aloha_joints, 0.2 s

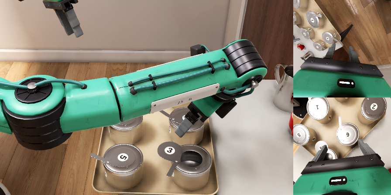R joints 88 66 -83 43 109 -104 65, 583 -683 104, -3 42 -91, 100 10 1, 104. L joints 101 -14 -84 71 92 -77 82, 528 -297 202, 14 -31 -94, 9 95 -30, 44. Torso joints 522. Camera 74 -1050 663, 54 56 -63, 72 -69 0
[1.766, -0.240, -1.475, 1.236, 1.611, -1.351, 1.434, 0.40, 1.540, 1.150, -1.451, 0.756, 1.896, -1.807, 1.132, 0.94, 0.522]

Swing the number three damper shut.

[1.766, -0.240, -1.475, 1.236, 1.611, -1.351, 1.434, 0.40, 1.549, 1.159, -1.456, 0.661, 1.837, -1.896, 0.897, 0.94, 0.522]
